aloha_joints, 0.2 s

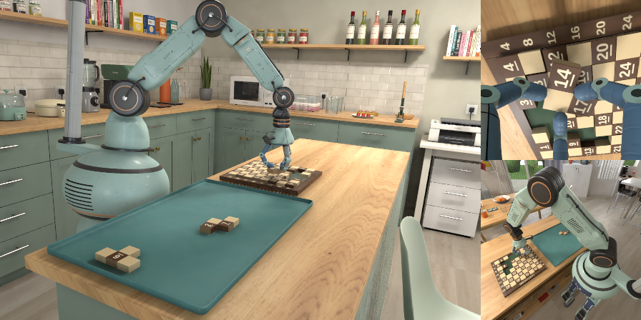R joints 60 35 102 9 40 -116, 242 -444 914, 0 -1 -100, 65 76 -1, 36, tips 0 -26 132, 23 13 133, -22 12 133. Torso joints 291. Base. Camera -940 -890 1245, 87 44 -24, 46 -89 5
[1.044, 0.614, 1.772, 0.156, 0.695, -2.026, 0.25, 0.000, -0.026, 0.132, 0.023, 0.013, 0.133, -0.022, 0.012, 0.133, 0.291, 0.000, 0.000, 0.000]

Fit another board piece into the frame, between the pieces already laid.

[0.937, 0.652, 1.683, 0.152, 0.735, -2.084, 0.15, 0.000, -0.024, 0.131, 0.017, 0.010, 0.130, -0.016, 0.010, 0.129, 0.291, 0.000, 0.000, 0.000]
